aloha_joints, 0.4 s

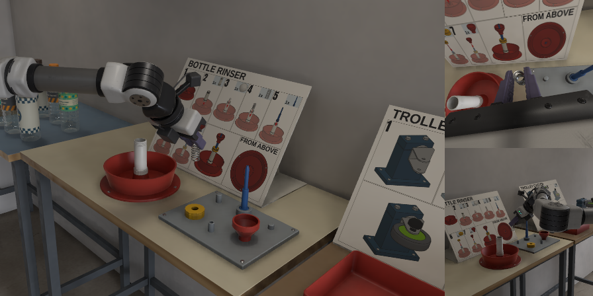R joints -91 94 86 124 126 72 -69, 728 275 944, 62 36 -70, 50 -87 0, 19. Torso joints 577. Base. Camera 372 -564 1287, 42 83 -36, 90 -43 5
[-1.594, 1.646, 1.494, 2.159, 2.202, 1.249, -1.211, 0.18, 0.577, 0.000, 0.000, 0.000]

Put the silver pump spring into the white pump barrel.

[-1.759, 1.688, 1.400, 2.154, 2.109, 1.309, -1.188, 0.09, 0.577, 0.000, 0.000, 0.000]
